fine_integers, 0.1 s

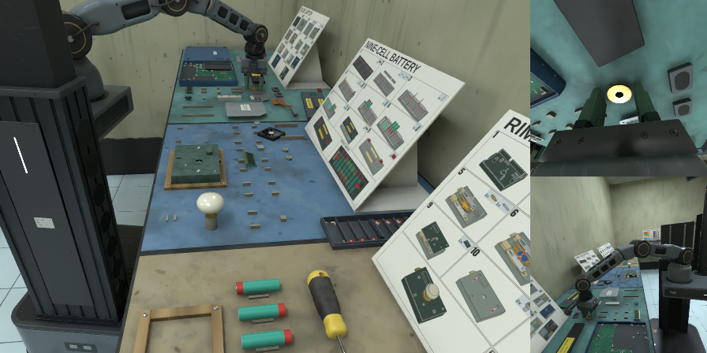R 457 -474 820, 0 0 -100, -6 -100 0, 45. Base. Camera -908 -577 1225, 86 3 -51, 6 -100 4
45679,-47449,82050,-31395,1001,64,4478,0,0,0

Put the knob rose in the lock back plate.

45626,-47538,81141,-31397,1004,59,4477,1,0,1
